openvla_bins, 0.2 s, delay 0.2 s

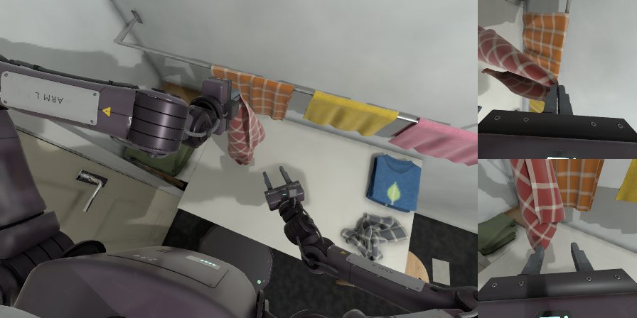R 118 48 723, -22 -68 70, 95 -32 0, 48. L -11 -161 537, 38 -49 78, 8 -82 -56, 2. Base. Camera 988, -9 -32 -94

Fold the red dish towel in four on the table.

114 118 130 138 132 145 104 128 128 128 128 128 128 9 128 128 128
